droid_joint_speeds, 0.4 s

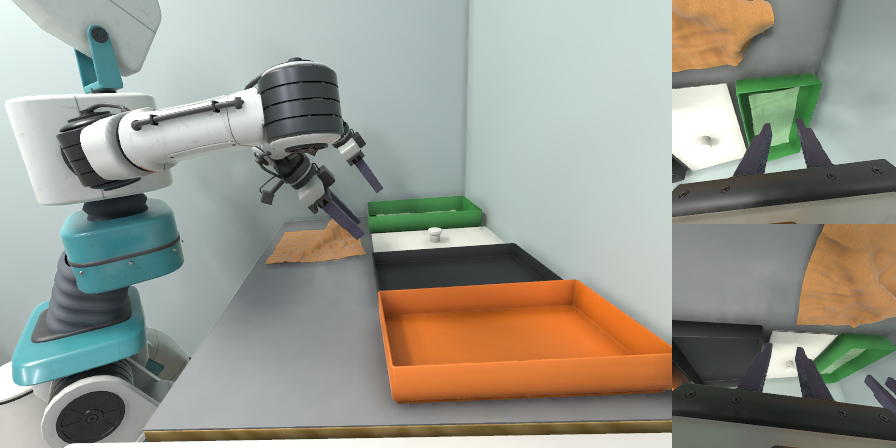R joints 101 55 -107 134 -132 80 -63, 483 -222 92, 63 -9 -77, 43 87 25, 40. L joints 99 -3 -100 55 -107 67 -145, 686 -46 138, 58 -4 -81, 40 88 25, 43. Torso joints 290. Base. Camera 55 -843 330, 50 82 -29, 84 -54 -9

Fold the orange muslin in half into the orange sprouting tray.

[-0.07, -0.96, 0.13, -0.29, 0.43, 0.50, 0.54, 0.69, -0.06, 0.20, 0.01, 0.52, -0.01, 0.00, 0.38, 0.67, -0.002, 0.000, 0.000, 0.000]
